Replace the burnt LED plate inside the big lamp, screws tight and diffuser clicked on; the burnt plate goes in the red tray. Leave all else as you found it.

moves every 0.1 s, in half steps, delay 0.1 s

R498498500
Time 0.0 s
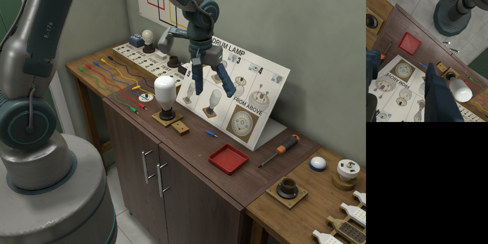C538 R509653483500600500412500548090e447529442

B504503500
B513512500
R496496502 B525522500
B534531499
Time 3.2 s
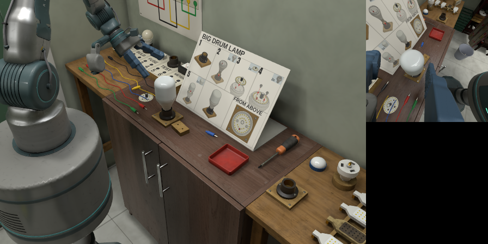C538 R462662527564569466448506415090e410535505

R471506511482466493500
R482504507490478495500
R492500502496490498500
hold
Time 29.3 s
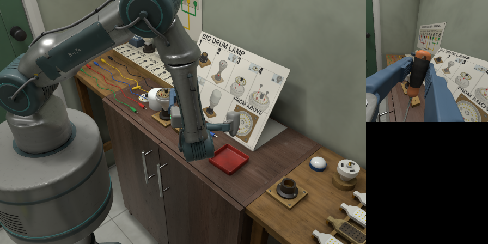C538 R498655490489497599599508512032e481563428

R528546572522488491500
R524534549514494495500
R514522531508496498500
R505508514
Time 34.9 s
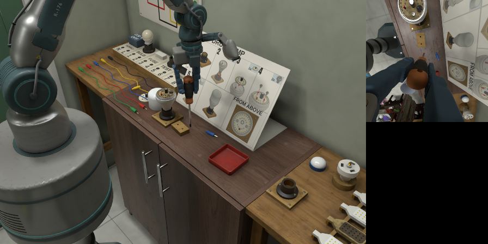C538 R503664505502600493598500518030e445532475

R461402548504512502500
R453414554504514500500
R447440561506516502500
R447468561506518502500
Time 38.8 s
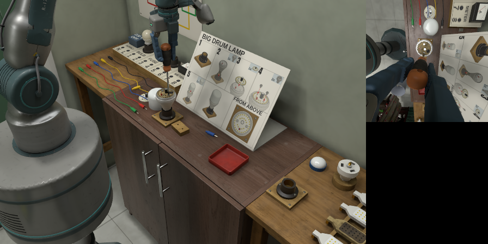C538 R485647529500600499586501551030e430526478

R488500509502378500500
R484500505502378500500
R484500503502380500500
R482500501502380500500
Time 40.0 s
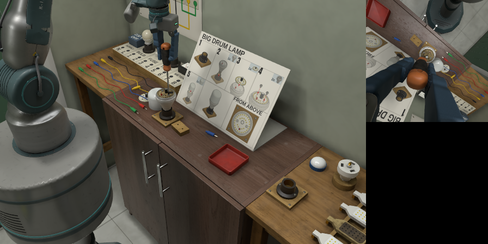C538 R478648531500600500413501550030e427525477

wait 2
R492500492502454500500
R489500485502406500500
R491500482502382500500
R495500482500380500500
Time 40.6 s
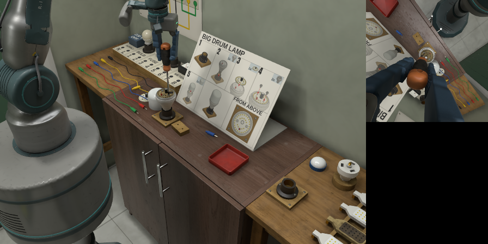C538 R478648529501600501402501519030e425524476

R501500482500382502500
R505500482498382500500
R507500484498382500500
R511500487500382500500
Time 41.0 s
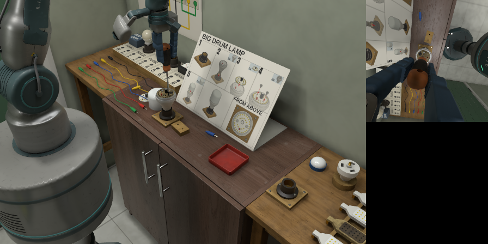C538 R478648526500600501422501438030e425523474

R513500489500382500500
R512500493500390498500
R504492498
R496484502498502498500
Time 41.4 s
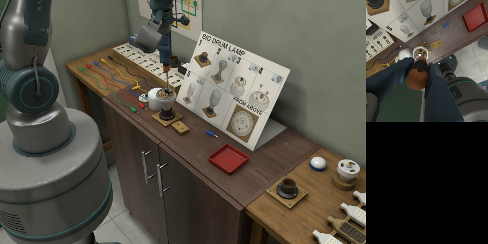C538 R481648524498600501495501400030e427524474

R488484503498562498500
R484490505500602498500
R484494509500618500500
R487496513502620502500
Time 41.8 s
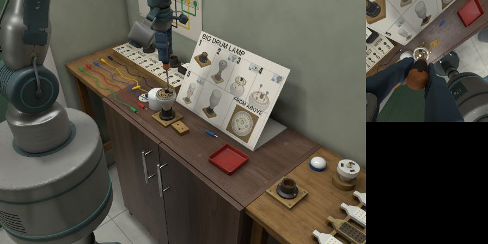C538 R479646525500600500463500407030e425523473

R491498514502622502500
R493498514500622500500
R497496516500620500500
R499498516500620500500
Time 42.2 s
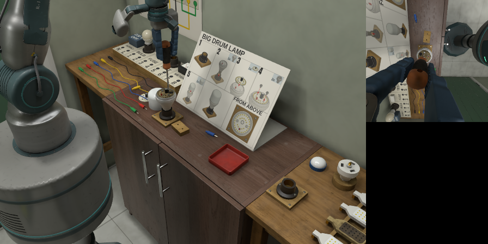C538 R478646527500600500405500470030e425523474

R503498514502622500500
R507498512502622498500
R512496509500622498500
R512498507500622500500
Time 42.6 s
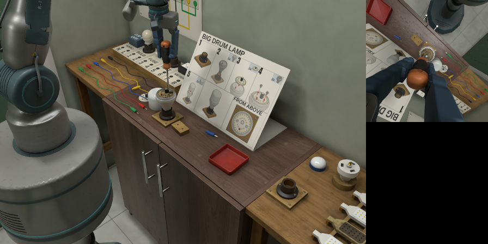C538 R479646531501600500416500555030e426524476

R514498503500622500500
R514498499500622498500
R514496495500622498500
R512496493500620498500
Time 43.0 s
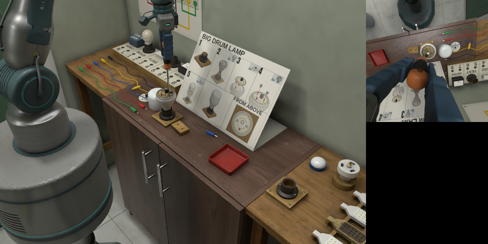C538 R482646532500600500490500600030e428525478

R511496491500620498500
R509498488498622498500
R507498484498622500500
R503498482498618500500
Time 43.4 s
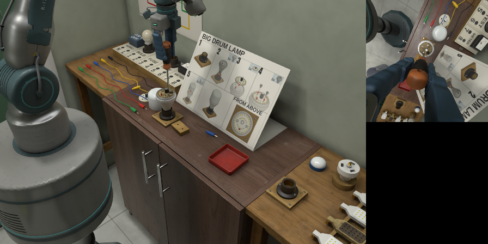C538 R485646530500600500571500571030e429526477

R499496484498600500500
R497496490498574498500
R496498494500542500500
R498498498500516500500
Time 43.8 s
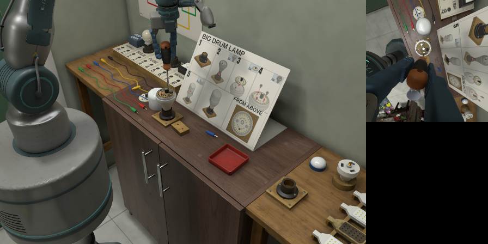C538 R485646527500600499600500506030e429525476

hold
hold
hold
hold
hold
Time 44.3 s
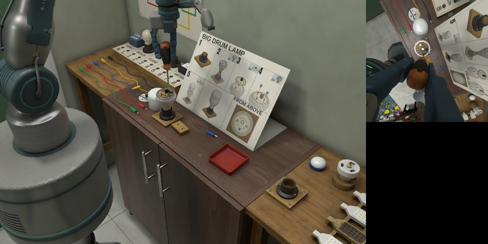C538 R486646527499600499600501499030e429525476

R496500498
R494502498500502500500
R494508498
R496510498
hold
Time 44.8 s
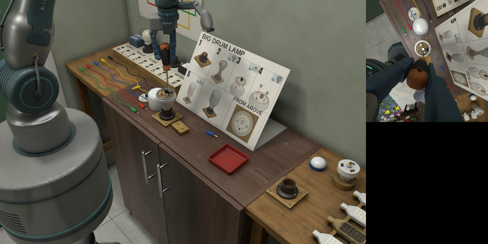C538 R485647527499600499600501498030e430526476

hold
R500500508500452500500
R499500516500402500500
R495500520502380500500
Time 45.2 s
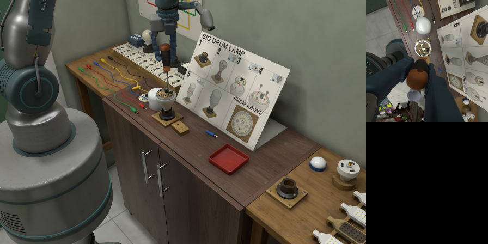C538 R485648528499600499598501520030e430526477

R491500516504380500500
R485500513504380500500
R483500511504380500500
R482500509502380502500
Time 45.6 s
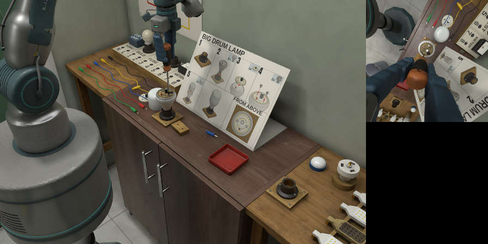C538 R484648531501600498548501588030e430527479

R480500505502380502500
R480500499502378502500
R478500495504378502500
R480500491502380504500
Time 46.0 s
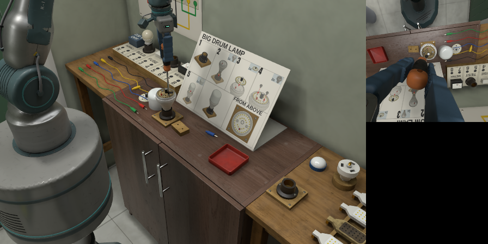C538 R480648532502600499463502593030e428526478

R483500489500380504500
R485500487500380504500
R487500483500380502500
R491500482500380502500
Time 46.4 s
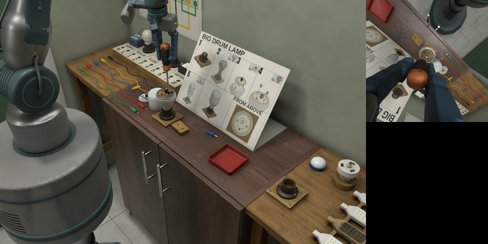C538 R478647530502600501405501531030e425524476

R495500480500380502500
R501500482498380502500
R505500482498380502500
R507500484498380500500
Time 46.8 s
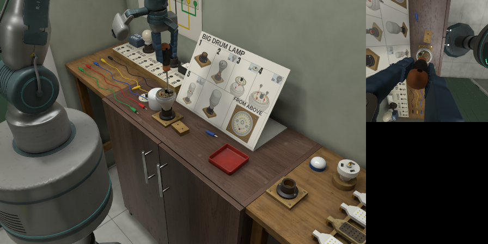C538 R478647526500600502421501438030e425523474

R511500485498380500500
R513500489498380498500
R512500493498390498500
R504492496
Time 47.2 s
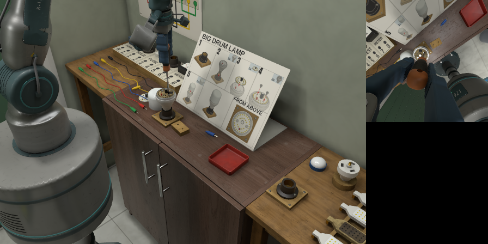C538 R480647524499600501485501401030e426524473

R496484500498500498500
R488484503498560498500
R484490507500600500500
R484496509500618500500
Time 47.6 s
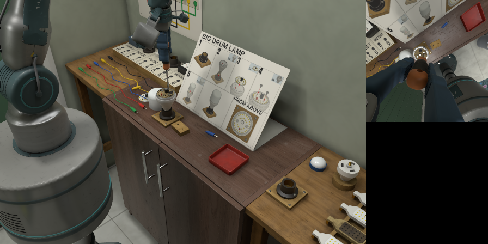C538 R480646524500600500473500404030e425523473

R487496511500620500500
R491498514500620500500
R493498516502622502500
R497498516502622500500
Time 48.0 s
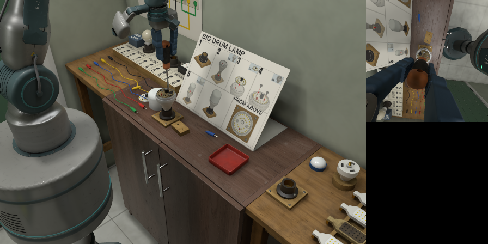C538 R478646527500600500409500459030e424523474

R499496514502622500500
R503498514500622500500
R507498512500622500500
R511498511500620498500
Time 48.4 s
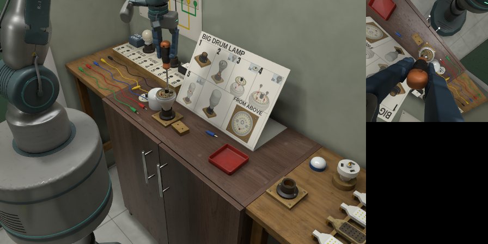C538 R478646530500600500411500545030e425524476

R512498507500622498500
R512498503500622498500
R514498499500622498500
R514498495500622498500
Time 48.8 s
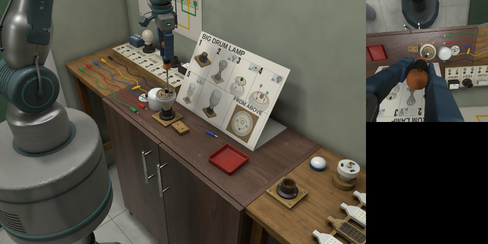C538 R481646532500600500479501598030e427525478

R514498493500622498500
R511498489500622498500
R509498486500622498500
R505496484498620498500
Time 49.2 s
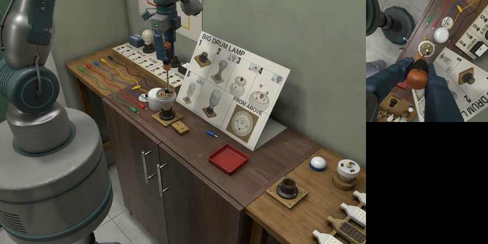C538 R484646530500600500563500578030e429526478

R503496484498618500500
R499498486498600500500
R497500488500574500500
R496504494500540500500
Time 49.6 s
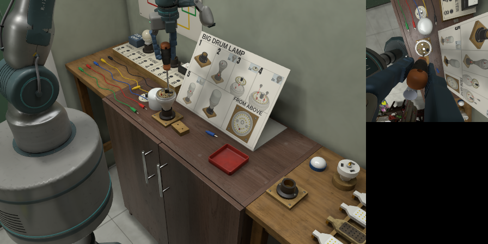C538 R485646527500600499599500511030e429525476

R498508498500516500500
R498508500
hold
hold
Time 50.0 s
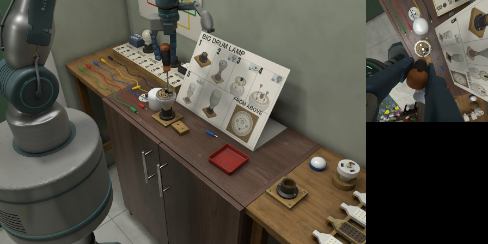C538 R485647527499600499600501498030e430526477

R498500508500450500500
R499500516500402500500
R495500518500380500500
R491500516502380500500
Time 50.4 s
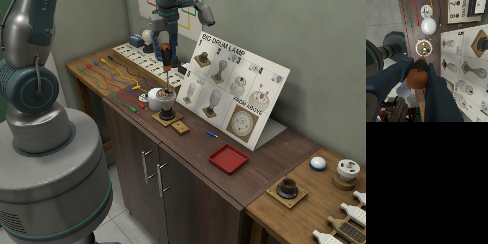C538 R485647529499600498591502541030e430526478

R485500513504378500500
R483500511504378500500
R482500507504380502500
R480500503502380502500
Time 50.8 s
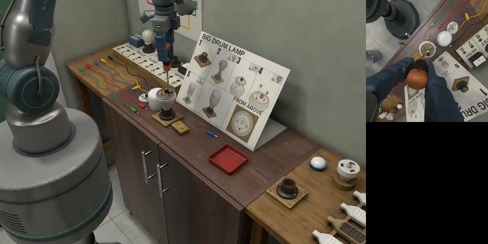C538 R483647532501600498527502596030e429526479

R480500499502378502500
R480500495502378502500
R480500491502380504500
R483500489500380504500
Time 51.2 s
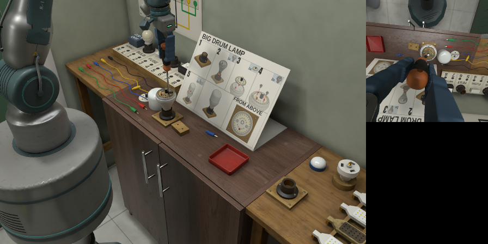C538 R479647531502600500443501582030e427525478

R485500485500378502500
R487500483500378502500
R491500482500380502500
R497500482498380502500
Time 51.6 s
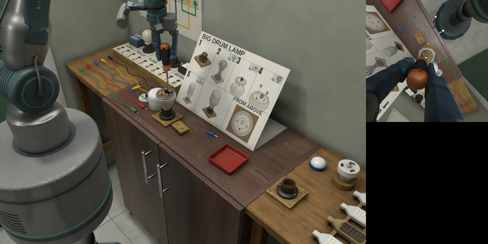C538 R477647528502600501400502498030e425523475

R501500482498380502500
R503500482498380502500
R507500482498380500500
R509500484498380500500
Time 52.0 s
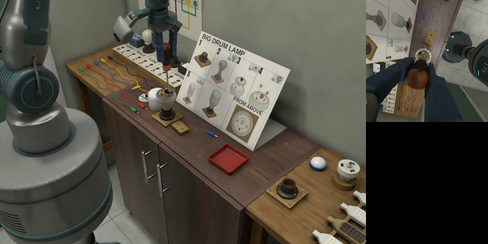C538 R478647525500600502429501430030e425523474

R513500489498380500500
R512500493498388498500
R504492496498438498500
R496484500498500498500
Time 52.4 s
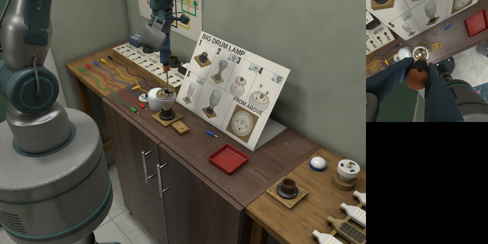C538 R481647524499600501502501400030e427524473

R488484503498562498500
R484490505500602500500
R484496509500618500500
R487496511500620500500
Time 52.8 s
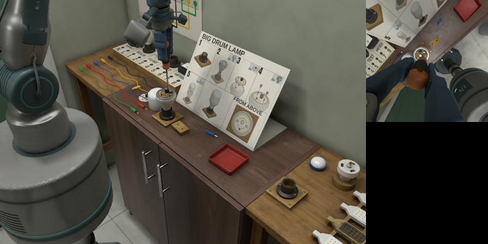C538 R478645525500600500444500417030e425523473

R489498513500622500500
R493498516502622500500
R497498516502622500500
R501498516502622500500
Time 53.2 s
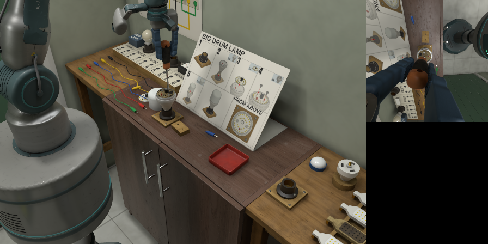C538 R477645528500600500402501480030e424523474

R503498514502622500500
R505498510500622500500
R510498509500622500500
R512498507500620498500
